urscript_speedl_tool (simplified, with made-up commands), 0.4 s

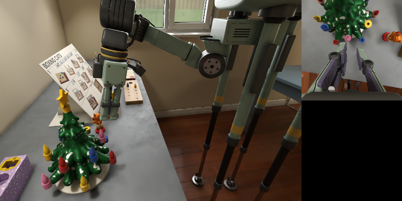R -118 243 381, -19 98 -7, -38 -1 93, 21. Base. Camera 422, 0 48 88, 100 -1 0

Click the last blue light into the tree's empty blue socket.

speedl(in_tool([-0.105, 0.237, -0.117, -0.01, 0.00, 0.09]), a=5)
rq_move(211)
set_base([0.000, 0.000, 0.000])
